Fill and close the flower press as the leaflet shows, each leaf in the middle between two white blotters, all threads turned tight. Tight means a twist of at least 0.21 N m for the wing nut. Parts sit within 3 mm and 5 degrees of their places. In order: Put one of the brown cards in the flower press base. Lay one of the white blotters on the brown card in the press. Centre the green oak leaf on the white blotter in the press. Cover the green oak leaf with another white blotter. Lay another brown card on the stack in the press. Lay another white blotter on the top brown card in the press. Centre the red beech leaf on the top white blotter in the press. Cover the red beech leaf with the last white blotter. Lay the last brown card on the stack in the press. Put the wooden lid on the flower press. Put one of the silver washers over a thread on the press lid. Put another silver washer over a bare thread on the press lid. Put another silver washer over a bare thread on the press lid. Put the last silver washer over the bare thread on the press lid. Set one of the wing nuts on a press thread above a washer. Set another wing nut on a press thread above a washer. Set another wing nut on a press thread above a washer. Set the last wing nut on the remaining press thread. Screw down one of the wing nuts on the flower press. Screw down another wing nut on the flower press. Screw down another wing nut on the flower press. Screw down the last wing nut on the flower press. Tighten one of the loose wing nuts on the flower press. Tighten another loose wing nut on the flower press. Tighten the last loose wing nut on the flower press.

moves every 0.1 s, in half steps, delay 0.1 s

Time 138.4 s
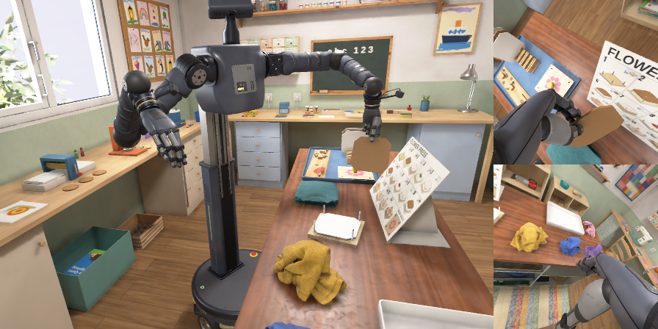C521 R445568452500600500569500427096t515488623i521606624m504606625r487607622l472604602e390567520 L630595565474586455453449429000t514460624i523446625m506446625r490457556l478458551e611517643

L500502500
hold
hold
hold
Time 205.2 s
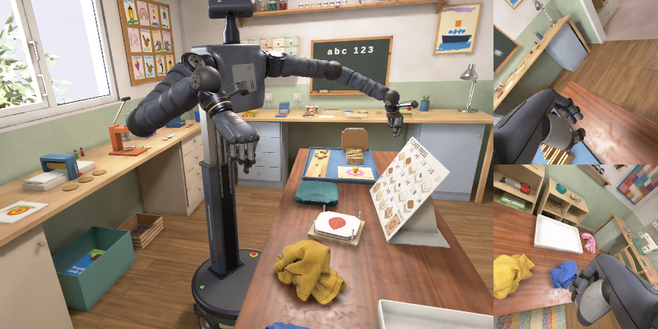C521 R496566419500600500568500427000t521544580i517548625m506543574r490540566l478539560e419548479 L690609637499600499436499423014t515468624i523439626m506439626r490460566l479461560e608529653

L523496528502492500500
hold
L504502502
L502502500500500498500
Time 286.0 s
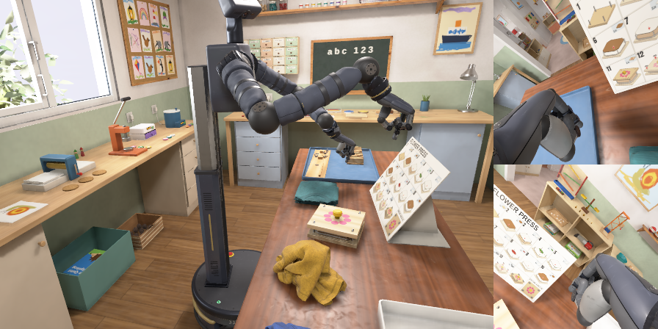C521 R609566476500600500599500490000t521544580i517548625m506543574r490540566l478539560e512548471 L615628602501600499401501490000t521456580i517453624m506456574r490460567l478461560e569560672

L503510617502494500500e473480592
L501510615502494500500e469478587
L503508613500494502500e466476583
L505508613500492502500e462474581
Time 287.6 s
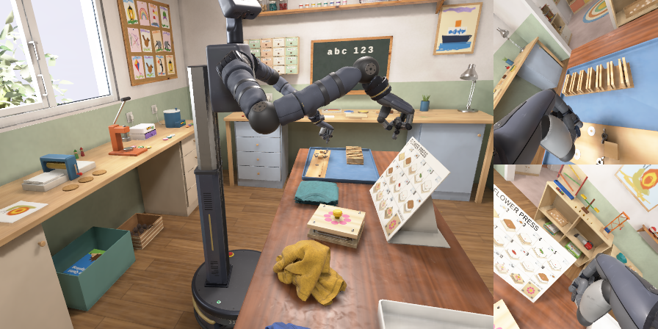C521 R609566476500600499599500490000t521544580i517548625m506543574r490540566l478539560e512548471 L616633701500600500404500471000t521456580i517453624m506456574r490460567l478461560e537538726

L504516605500494500500
L503528591500494500500
L502544564
L502554540500498500500
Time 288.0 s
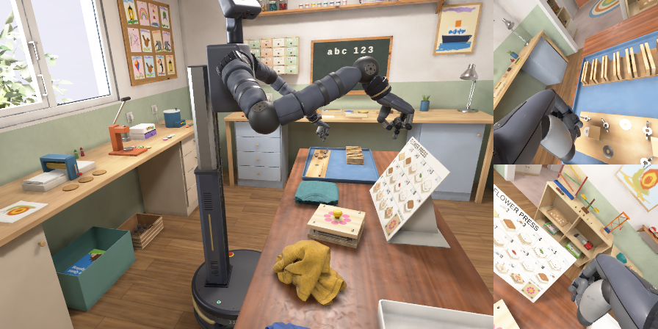C521 R609566476500600499599500490000t521544580i517548625m506543574r490540566l478539560e512548471 L616637722500600500405500467000t521456580i517453624m506456574r490460566l478461560e534537728

L502552520
L501544506502498500500e514520485
L502526500
hold
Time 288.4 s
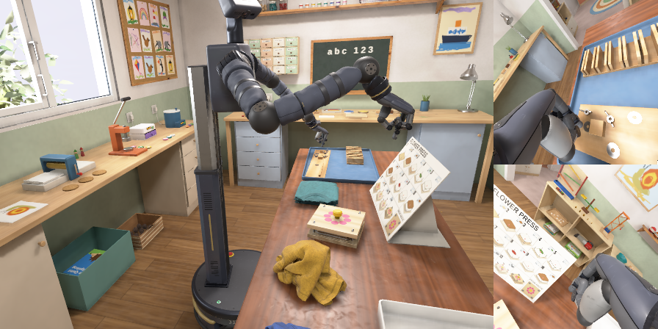C521 R609566476500600499599500490000t521544580i517548625m506543574r490540566l478539560e512548471 L616647726500600500406499467000t521456580i517453624m506456574r490460567l478461560e537543725

hold
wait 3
L502504498
L504504496
hold
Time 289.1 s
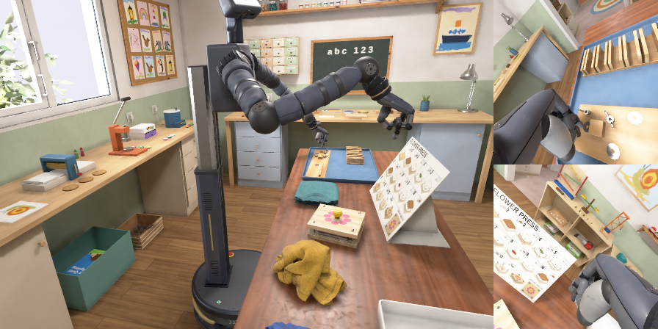C521 R609566476500600499599500490000t521544580i517548625m506543574r490540566l478539560e512548471 L616647726500600500406500466000t521456580i517453624m506456574r490460566l478461560e537543724

hold
hold
L502514504
L503526506
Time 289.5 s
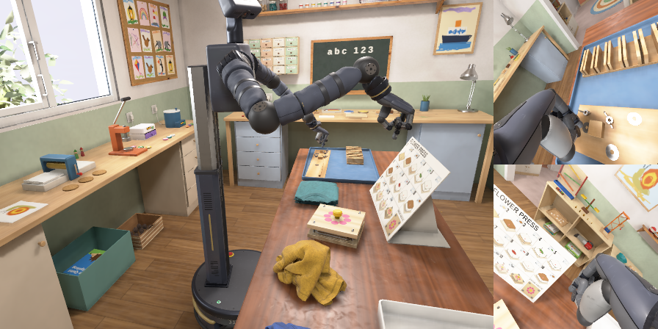C521 R609566476500600499599500490000t521544580i517548625m506543574r490540566l478539560e512548471 L617647726500600500406500466000t521456580i517453624m506456574r490460566l478461560e538543724

L504530504
L504530500
L502524500
L502518498500500498500
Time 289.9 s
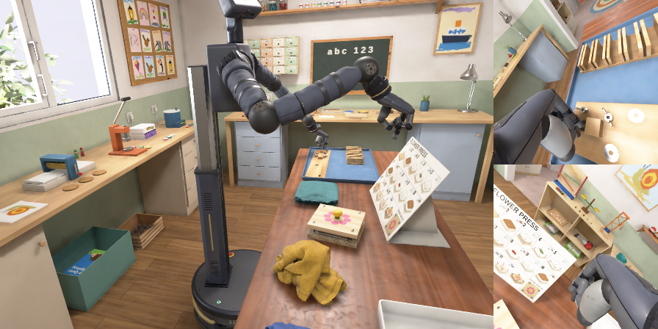C521 R609566476500600499599500490000t521544580i517548625m506543574r490540566l478539560e512548471 L617653727500600500406500466000t521456580i517453624m506456574r490460567l478461560e539547722

hold
L498508500
L498508504
L493508505i500497501
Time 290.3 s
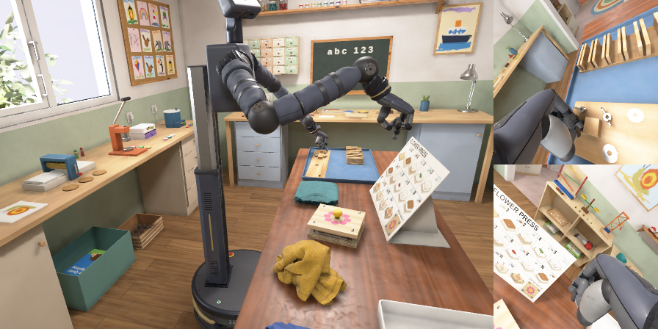C521 R609566476500600499599500490000t521544580i517548625m506543574r490540566l478539560e512548471 L617654727501600500406501466000t521456580i517454624m506456574r490460566l478461560e539549721

L491508507500500502500
L489508507i499497501
L489508509
L489508509
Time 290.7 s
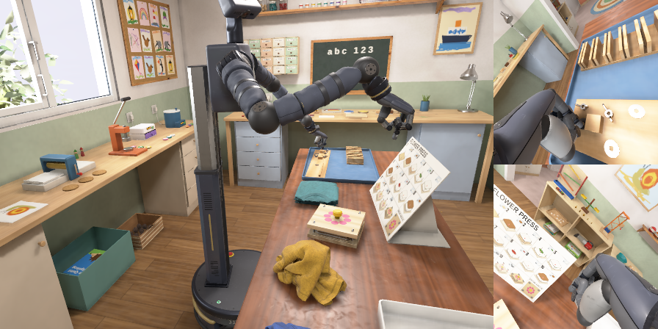C521 R609566476500600499599500490000t521544580i517548625m506543574r490540566l478539560e512548471 L615654728501600500406500467000t521456580i517453624m506456574r490460566l478461560e538548722

L491508509
L491508507
L493510505
L496508504
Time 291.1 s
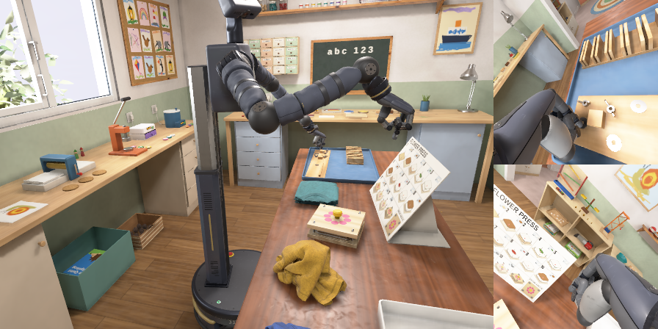C521 R609566476500600499599500490000t521544580i517548625m506543574r490540566l478539560e512548471 L614654729501600500406501466000t521456580i517452625m506456574r490460566l478461560e536548723

L498498502
L500484500
L502468498
L500460496i500501500
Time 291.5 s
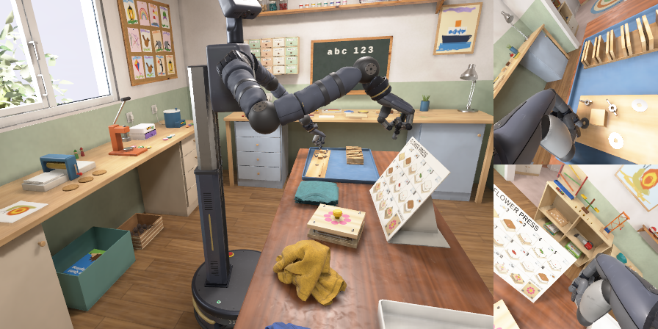C521 R609566476500600499599500490000t521544580i517548625m506543574r490540566l478539560e512548471 L613651729500600500406500466000t521456580i517451625m506456574r490460566l478461560e535546724

L498464498
L500472498
L502488498
hold
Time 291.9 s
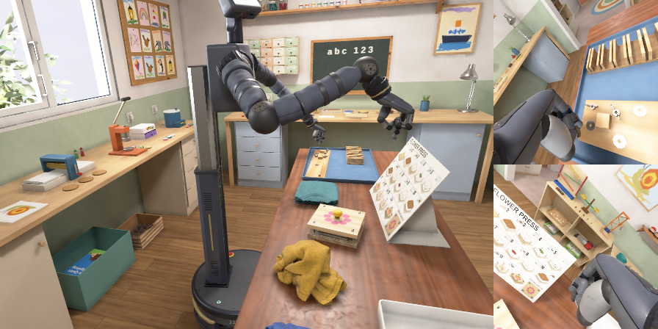C521 R609566476500600499599500490000t521544580i517548625m506543574r490540566l478539560e512548471 L613643729500600500406500466000t521456580i517452625m506456574r490460566l478461560e533541727

hold
hold
hold
Lt500500507i499492502
Lt498508529i498478504
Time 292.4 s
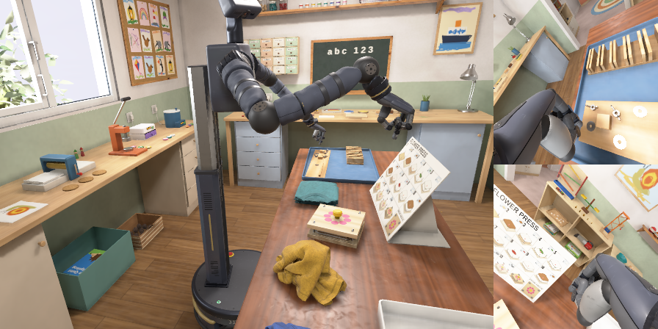C521 R609566476500600499599500490000t521544580i517548625m506543574r490540566l478539560e512548471 L613644729500600500406500466000t521456581i517452625m506456574r490460566l478461560e533540728

Lt496532542i498459502
Lt495550533i499453497
Lt496544513l501500499
Lt498523500i500483496
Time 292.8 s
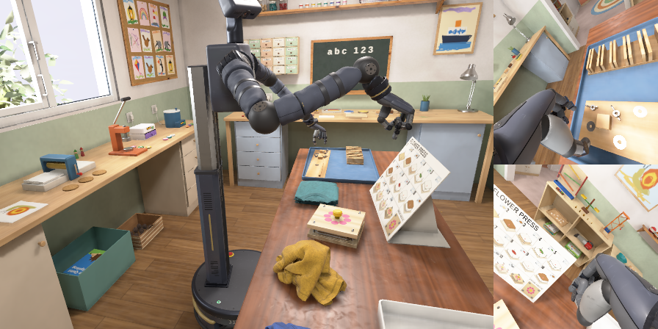C521 R609566476500600499599500490000t521544580i517548625m506543574r490540566l478539560e512548471 L613644729500600500406500466050t516495626i515404626m506456574r490460566l478461560e533540728

Lt499511498
hold
hold
Lt500488501i500508502
Lt500486501i500512502
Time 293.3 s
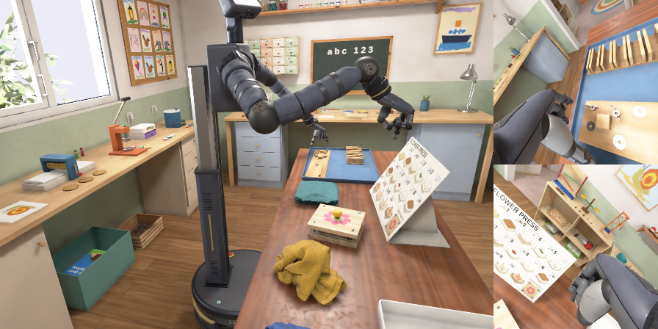C521 R609566476500600499599500490000t521544580i517548625m506543574r490540566l478539560e512548471 L613644729500600500406500466072t515512623i515394624m506456574r490460566l479461559e533540728

Lt500487499i500512501
Lt500490493i500511494
Lt501488486i500511489
Lt501490484i501512483
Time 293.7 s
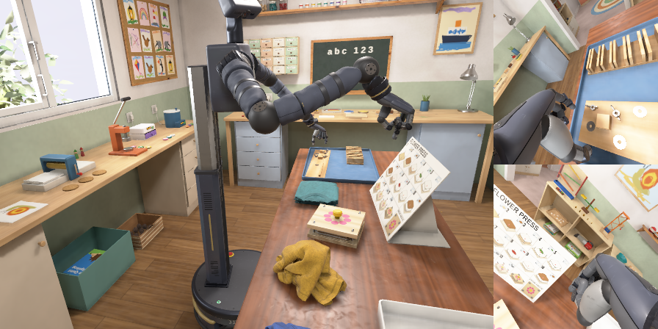C521 R609566476500600499599500490000t521544580i517548625m506543574r490540566l478539560e512548471 L613644729500600500406500466046t515494622i515410624m506456574r490460566l479461559e533540728

Lt501489489i501510488
Lt501490495i502510494
Lt500497498i501502498r500500499
Lt500494498i501506498m500500498r500500498l500499498
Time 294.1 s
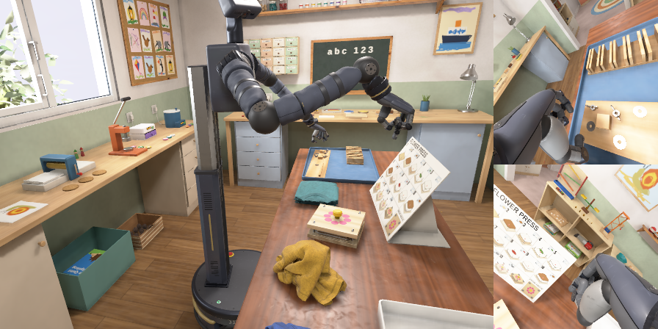C521 R609566476500600499599500490000t521544580i517548625m506543574r490540566l478539560e512548471 L613644729500600500406500466024t517480607i516425608m506456574r490460566l479461559e533540728

Lt500499500i500503500m500500501r500499500l500499500
Lm500500501r500500501l500500501
Li500499501m500500501r500500501
Lt500496499i501505499m500500498r500500499l500500499
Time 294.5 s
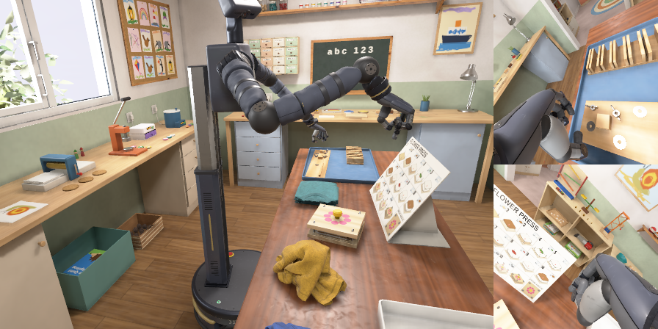C521 R609566476500600499599500490000t521544580i517548625m506543574r490540566l478539560e512548471 L613644729500600500406500466019t517477606i517430607m506456574r490460566l479461559e533540728

L504502498t500499500i500501500m501500500r499500500l501500500
L508504497i500499500m500500501
L510514497m500500501r500500501l500500501
L506534499
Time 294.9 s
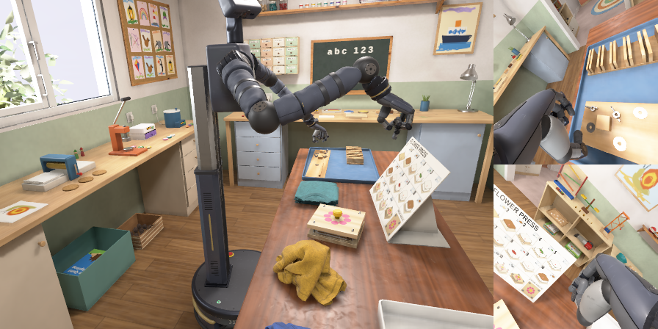C521 R609566476500600499599500490000t521544580i517548625m506543574r490540566l478539560e512548471 L614644729500600500406500466017t517476606i517430607m506456574r490460566l479461559e534540727

L502542500
L502536498
L502524500
hold
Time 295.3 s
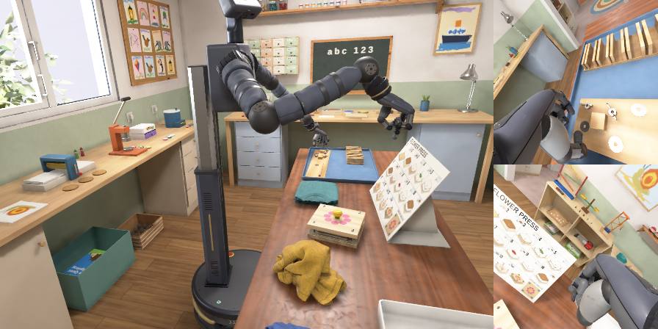C521 R609566476500600499599500490000t521544580i517548625m506543574r490540566l478539560e512548471 L614651729500600500406500467018t517476606i517430607m506456574r490460566l478461560e536545724

L500504500
hold
hold
L504514500500502500500
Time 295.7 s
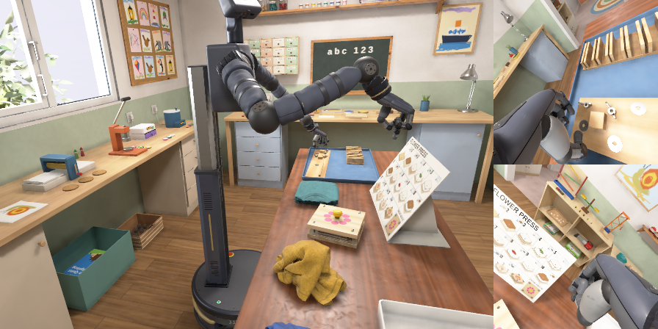C521 R609566476500600499599500490000t521544580i517548625m506543574r490540566l478539560e512548471 L614651729500600500406500466018t517476606i517430607m506456574r490460566l478461560e536546724

L504526500
L502532498
L502528500e511512489
L502524500e511510491
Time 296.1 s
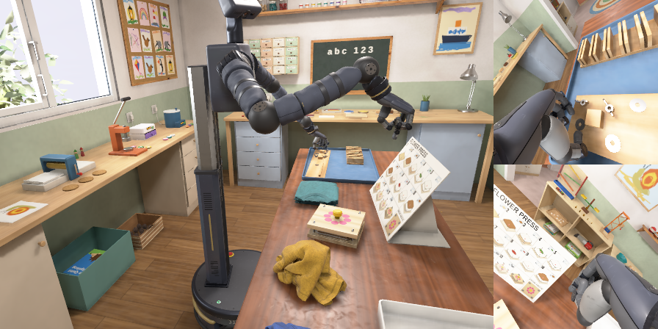C521 R609566476500600499599500490000t521544580i517548625m506543574r490540566l478539560e512548471 L614656729500600500405500467018t517476606i517430607m506456574r490460567l478461560e537549722

L504518500
L502512498
hold
Lt501496500i500503501
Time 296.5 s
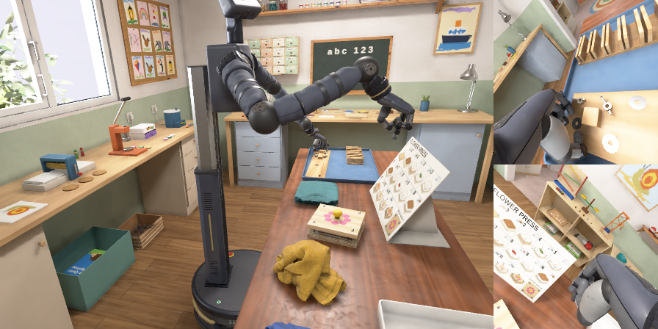C521 R609566476500600499599500490000t521544580i517548625m506543574r490540566l478539560e512548471 L614658729500600500406500467018t517476606i517430607m506456574r490460567l478461560e539551720

Lt501495500i500504501
Li500504501
L500506500i500504500
Lt500499500i501505500
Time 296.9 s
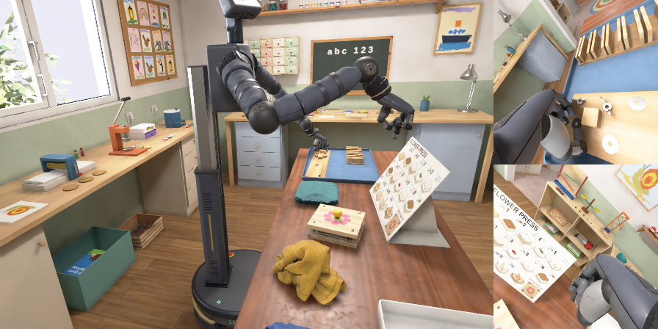C521 R609566476500600499599500490000t521544580i517548625m506543574r490540566l478539560e512548471 L615658729501600500406500467012t518472606i517434607m506456574r490460567l478461560e539552720

Lt500499500
Lt500498501i500504501
Lt500497501i500504501
Lt500498500i500502500
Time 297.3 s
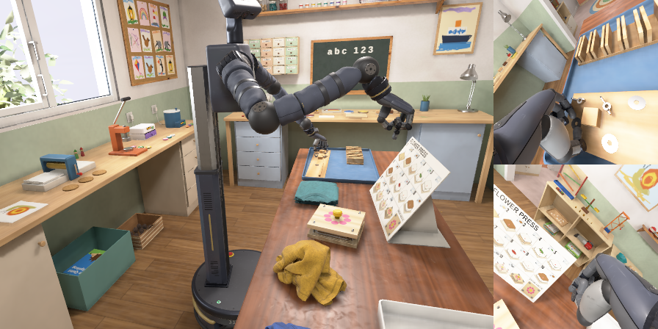C521 R609566476500600499599500490000t521544580i517548625m506543574r490540566l478539560e512548471 L614658729500600500406500467008t518470607i518438608m506457574r490460567l478461560e539552720

Lt500499499m500500499r500500499l501500499
Lt500497498i500503498m500500497r500500497l501500497
hold
Lt500496498i501505498m500500497r500500497l501500497
Lm500500497r500500497
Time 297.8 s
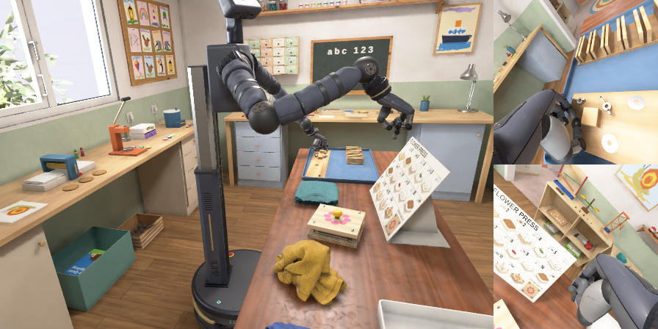C521 R609566476500600499599500490000t521544580i517548625m506543574r490540566l478539560e512548471 L614658729500600500406500467007t518469607i518438608m506456572r490460564l479461557e539551720

Lm500500497r500500497l500500498
L502500500m500500497r500500497l500500498
L502494500
L502488500m500500497r500499498l500499498
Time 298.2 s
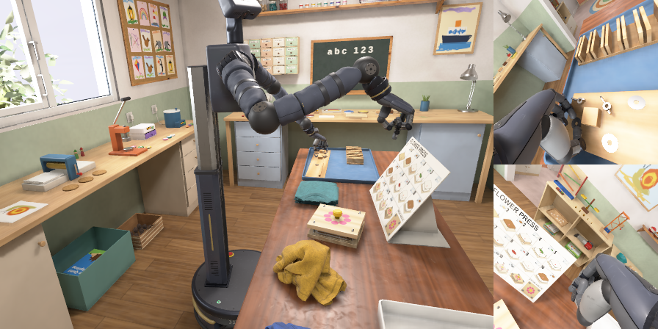C521 R609566476500600499599500490000t521544580i517548625m506543574r490540566l478539560e512548471 L614658729500600500405500467007t518469607i518438608m506456568r490460560l479461554e538551720

L502486500
L502482500
L502476500m500499499r500499499l500499499
L502466498
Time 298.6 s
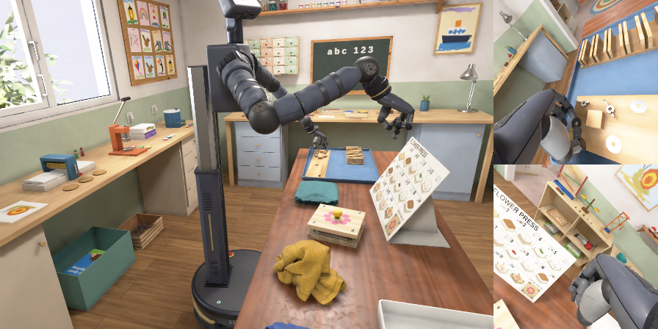C521 R609566476500600499599500490000t521544580i517548625m506543574r490540566l478539560e512548471 L614654729500600500406500467007t518469607i518438608m506456565r490459559l479460553e538548722

L502456500
L500460500
L500470500
L502486498
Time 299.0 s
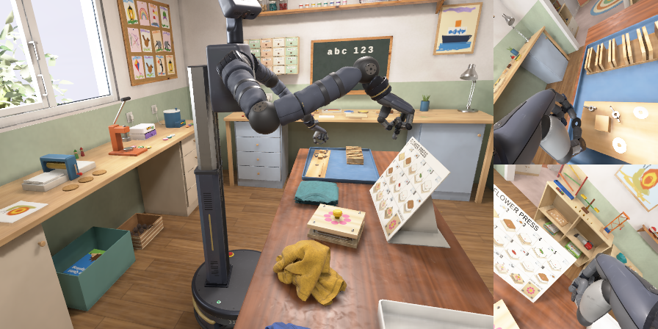C521 R609566476500600499599500490000t521544580i517548625m506543574r490540566l478539560e512548471 L614645729500600500406500467008t518469607i518438608m506455565r490458558l478459552e535542726

hold
hold
hold
hold
L506494478500504500500
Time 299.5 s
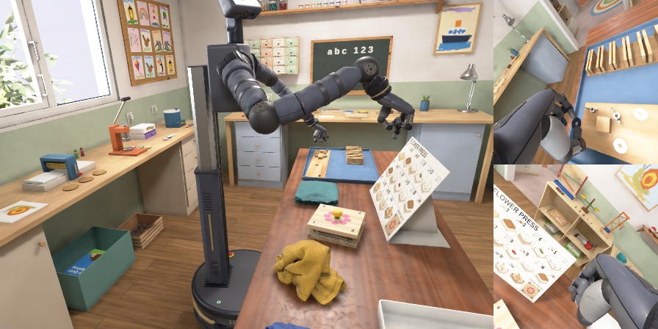C521 R609566476500600499599500490000t521544580i517548625m506543574r490540566l478539560e512548471 L614644729500600500406500467008t518469607i518438608m506455565r490458558l478459552e535540727

L510486455500508500500
L517476431502512500500
L522470416502514500500
L525468406500516500500e517488496
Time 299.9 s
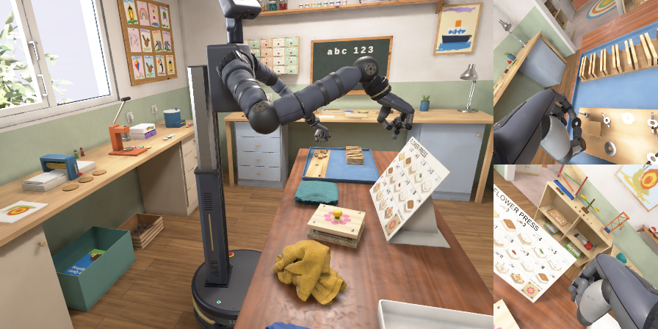C521 R609566476500600499599500490000t521544580i517548625m506543574r490540566l478539560e512548471 L616641721500600500404500472008t518469607i518438608m506455565r490458558l478459552e535539727

L523468406500516502500e521486494
L525468406500516502500e523492490
L523468406498516502500e523496488
L523468406498516500500e525494486
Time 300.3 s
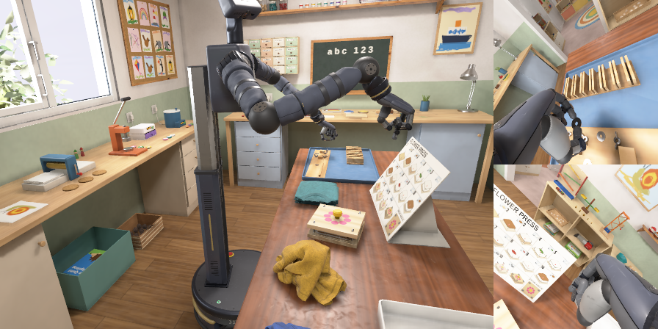C521 R609566476500600499599500490000t521544580i517548625m506543574r490540566l478539560e512548471 L621633701500600501401500484008t518469607i518438608m506455565r490458558l478459552e539538725

L523468406500518500500
L523468406500518500500
L525468408500516500500
L522472418500514500500
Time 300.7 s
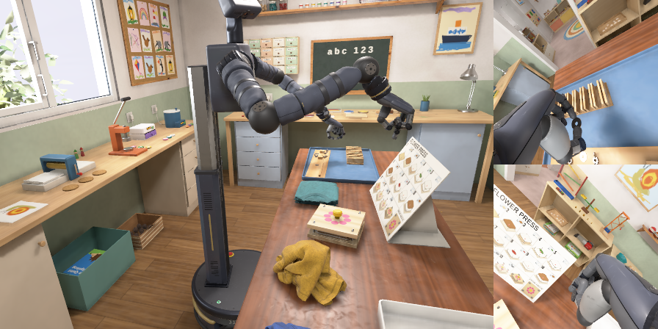C521 R609566476500600499599500490000t521544580i517548625m506543574r490540566l478539560e512548471 L625625681500600500400500496008t518469607i518438608m506455565r490458558l478459552e545537722

L517476431500512500500
L513484451500508500500
L509490465498506500500e519492488
L506496482e511490495
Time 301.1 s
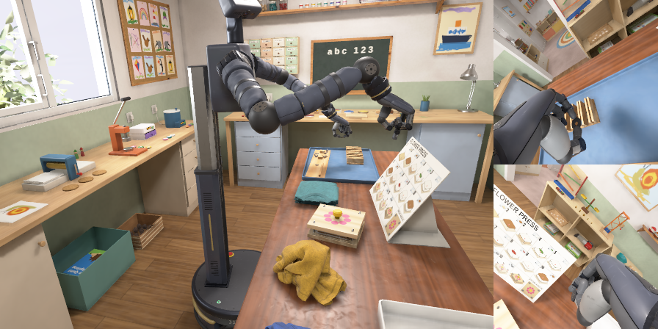C521 R609566476500600499599500490000t521544580i517548625m506543574r490540566l478539560e512548471 L629620666500600500400500505008t518469607i518438608m506455565r490458558l478459552e551538717

L505500494e504496498
hold
L502504500
hold
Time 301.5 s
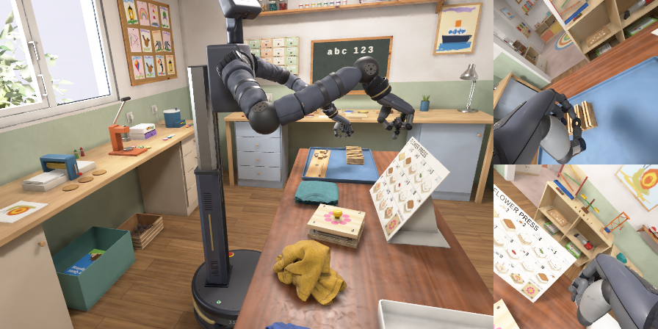C521 R609566476500600499599500490000t521544580i517548625m506543574r490540566l478539560e512548471 L630619664500600500400500506008t518469607i518438608m506455565r490458558l478459552e552537716

hold
hold
L500504500
hold
L502504500
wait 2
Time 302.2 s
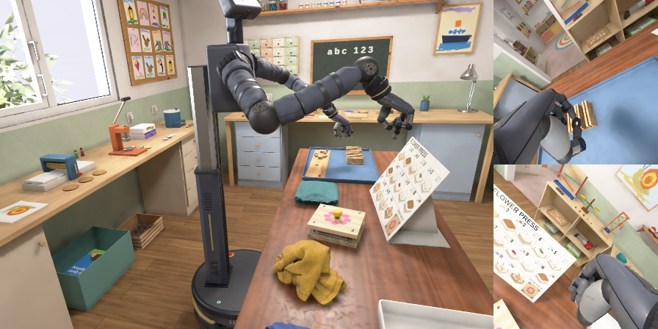C521 R609566476500600499599500490000t521544580i517548625m506543574r490540566l478539560e512548471 L629619664500600500400501506008t518469607i518438608m506455565r490458558l478459552e552537717

B500500498
B500500490
B500500479
R500504496 L502502496502500500500 B500500468
B500500458
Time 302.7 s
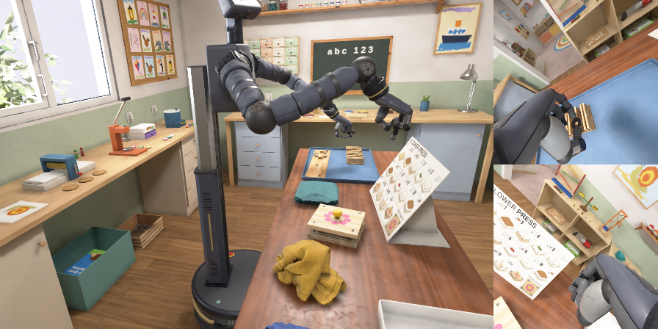C521 R605566473500600499599500487000t521544580i517548625m506543574r490540566l478539560e508548470 L631619660500600499400501509008t518469607i518438608m506455565r490458558l478459552e556537714

B500500449
R513506493 L513506495 B500500441
L515510495 B500500433
R508506497 L508508497 B500500427
